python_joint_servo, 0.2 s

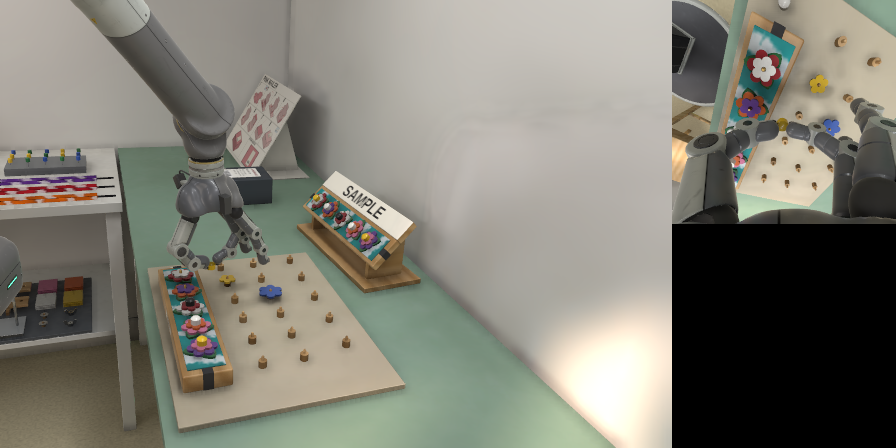R joints -30 20 5 119 -15 44 -8, 443 268 93, 4 2 -100, 82 57 4, 8, tips 0 -19 158, 30 95 176, 0 13 160, -30 94 176. Torso joints 707. Base. Camera 512 -727 585, 14 92 -38, 99 -13 7
arm.servo_j([-0.529, 0.351, 0.095, 2.085, -0.261, 0.774, -0.147])
arm.gripper.move(0.008)
arm.move_thumb(0.000, -0.019, 0.158)
arm.move_index(0.030, 0.095, 0.176)
arm.move_middle(0.000, 0.013, 0.160)
arm.move_ring(-0.030, 0.094, 0.176)
torso.move(0.707)
base.move(0.000, 0.000, 0.000)

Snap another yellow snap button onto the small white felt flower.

arm.servo_j([-0.609, 0.317, 0.115, 2.130, -0.264, 0.767, -0.042])
arm.gripper.move(0.000)
arm.move_thumb(0.000, -0.014, 0.155)
arm.move_index(0.030, 0.096, 0.176)
arm.move_middle(0.000, 0.005, 0.156)
arm.move_ring(-0.030, 0.094, 0.177)
